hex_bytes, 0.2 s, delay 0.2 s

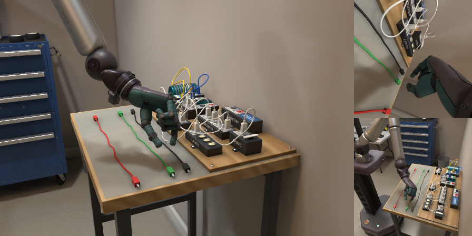R -32 305 689, 21 71 -67, 95 0 31, 7, tips 15 31 124, 15 63 126, 6 43 75, -10 41 66, -21 39 60. Base. Camera 1190, -1 34 94, 100 2 0

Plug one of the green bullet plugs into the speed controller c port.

8077FE814800800800ED0800800800800800800800800800800800800800800800800800800
